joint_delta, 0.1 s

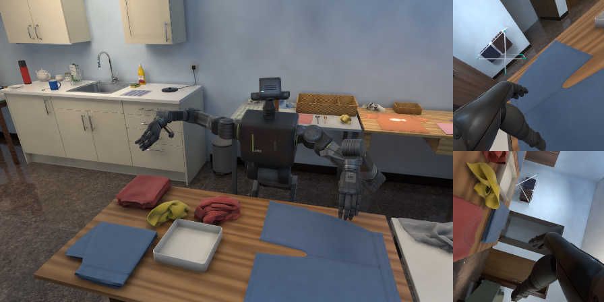R joints 101 124 -73 123 98 -31 -69, 386 -555 275, 71 -58 -40, 66 75 10, 96, tips 15 -12 123, 21 106 124, 4 106 125, -13 107 122, -28 104 102. L joints 57 55 -10 113 59 -104 25, 494 364 179, 0 0 -100, -100 0 0, 96, tips 15 12 123, 21 -106 124, 4 -106 125, -13 -107 122, -28 -104 102. Torso joints 180. Base. Camera 1498 254 843, -86 -29 -42, -31 95 -2

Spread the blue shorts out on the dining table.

R454511522475616403598500t500500500r500500500 L501500500500500499500500
